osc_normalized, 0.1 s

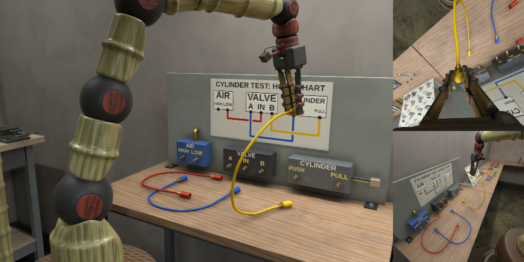R 476 -436 364, 13 -16 -98, 73 69 -2, 22. Base. Camera -592 -462 513, 93 29 -21, 30 -96 -1

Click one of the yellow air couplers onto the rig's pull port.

[0.019, -0.071, -0.008, -0.005, -0.003, 0.117, 0.81, 0.000, 0.000, 0.000]
